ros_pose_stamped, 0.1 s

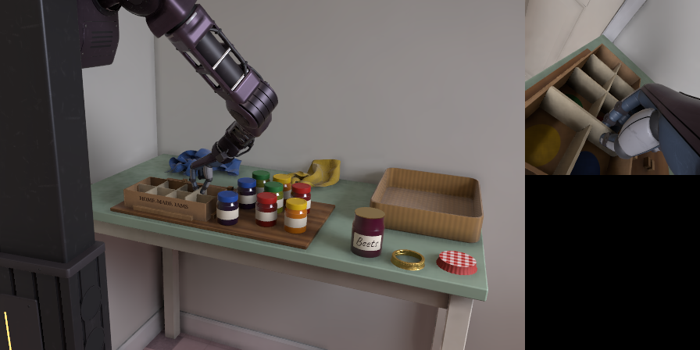R 438 -112 860, -1 8 -100, 15 98 8, 0, tips 12 33 103, 20 43 105, 6 44 104, -8 31 49, -18 32 48. Base. Camera -751 -594 1315, 92 24 -30, 26 -97 3
pose: {position: {x: 0.4377, y: -0.1121, z: 0.8599}, orientation: {x: -0.076, y: -0.996, z: -0.041, w: 0.009}}
gripper: {position: 0.0000}
thumb: {thumb_x: 0.0124, thumb_y: 0.0329, thumb_z: 0.1033}
index: {index_x: 0.0205, index_y: 0.0431, index_z: 0.1047}
middle: {middle_x: 0.0062, middle_y: 0.0439, middle_z: 0.1039}
ring: {ring_x: -0.0080, ring_y: 0.0313, ring_z: 0.0495}
little: {little_x: -0.0182, little_y: 0.0324, little_z: 0.0477}
base: {forward: 0.0000, left: 0.0000, turn_left: 0.000}

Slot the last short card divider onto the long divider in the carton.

pose: {position: {x: 0.4386, y: -0.1122, z: 0.8529}, orientation: {x: -0.077, y: -0.996, z: -0.041, w: 0.008}}
thumb: {thumb_x: 0.0146, thumb_y: 0.0492, thumb_z: 0.0959}
index: {index_x: 0.0177, index_y: 0.0343, index_z: 0.1008}
middle: {middle_x: 0.0049, middle_y: 0.0370, middle_z: 0.1002}
ring: {ring_x: -0.0081, ring_y: 0.0312, ring_z: 0.0492}
little: {little_x: -0.0179, little_y: 0.0324, little_z: 0.0478}
base: {forward: -0.0002, left: -0.0001, turn_left: 0.000}
